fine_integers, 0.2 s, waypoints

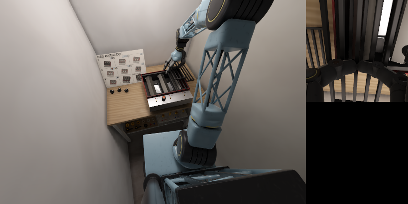R 740 -107 173, 1 -1 -100, -13 99 -1, 0, tips 0 -13 160, 30 95 176, 0 10 162, -30 97 176. Base. Camera 10 194 794, 53 -7 -84, -13 -99 0
73964,-10750,17303,-2054,31303,-162,0,0,-1279,15971,3034,9485,17648,0,1001,16157,-3034,9658,17570,0,0,0

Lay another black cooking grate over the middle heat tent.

67679,-3268,17581,-2203,31324,-84,0,0,446,14688,3034,9473,17657,0,-1600,14151,-3034,9440,17628,95,0,-2
